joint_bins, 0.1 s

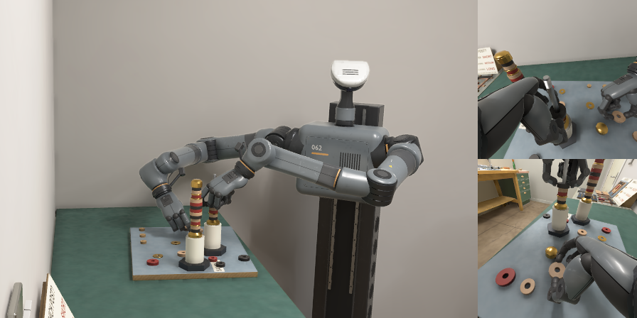R joints -14 78 12 105 117 -75 -23, 418 -397 37, -35 33 -88, 79 61 -8, 17, tips 17 23 108, 26 68 109, 6 45 65, -13 42 57. L joints 76 14 -60 91 57 -67 71, 519 -257 159, -25 -35 -90, -89 45 7, 19, tips 17 -22 108, 26 -69 109, 6 -45 66, -13 -42 59. Torso joints 615. Camera 2174 550 648, -90 -40 -18, -41 91 4

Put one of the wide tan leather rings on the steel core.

140 133 124 128 133 125 136 4 128 128 128 128 128 128 128 128 128 128 128 128 128 130 129 129 129 127 127 59 128 129 128 128 127 128 128 128 128 128 128 128 128
